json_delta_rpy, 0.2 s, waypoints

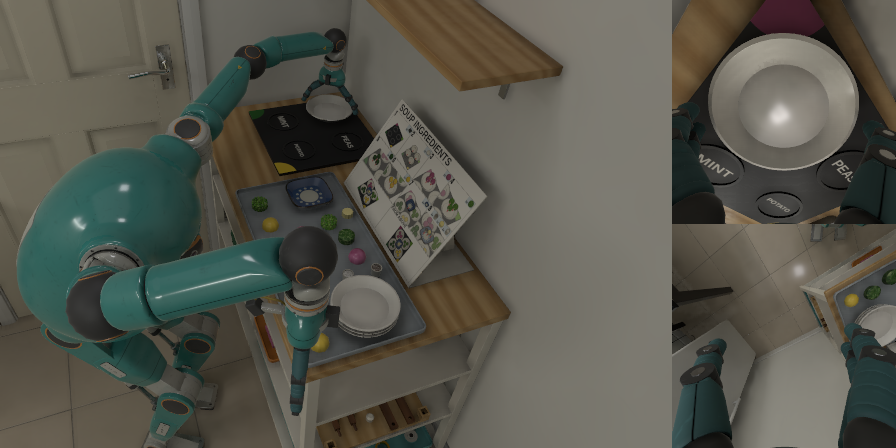R 469 -406 312, 0 0 -100, 0 100 0, 126, tips 0 -75 146, 12 74 147, -12 74 147. L 404 742 46, 0 1 -100, 95 -31 -1, 126, tips 0 93 134, 12 -92 135, -12 -92 135. Base. Camera 513 -860 1039, -2 72 -69, 99 10 7

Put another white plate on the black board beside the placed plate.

{"right": {"position": {"x": -0.1, "y": -0.2, "z": 0.1}}, "left": {"position": {"x": -0.1, "y": -14.3, "z": 35.0}, "rotation": {"roll": -0.1, "pitch": 0.0, "yaw": -0.1}, "thumb": {"thumb_x": 0.0, "thumb_y": -0.5, "thumb_z": 0.4}, "index": {"index_x": 0.0, "index_y": -0.5, "index_z": 0.5}, "middle": {"middle_x": 0.0, "middle_y": -0.1, "middle_z": -0.1}}, "base": {"forward": -0.1, "left": 0.0, "turn_left": 0.0}}
